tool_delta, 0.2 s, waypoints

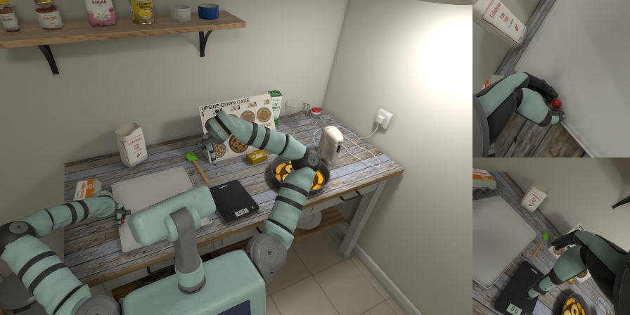R -74 622 792, 0 100 0, -43 0 90, 81, tips 13 -10 103, 18 89 104, 3 90 105. L -440 946 747, 2 99 -12, 17 -12 -98, 27, tips 13 -20 104, 20 -59 105, 6 -59 105. Base. Camera 964, 2 62 78, 100 -4 0

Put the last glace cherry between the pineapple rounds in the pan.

R500500500 L500500501500500500493t500496501i500505500m500504501
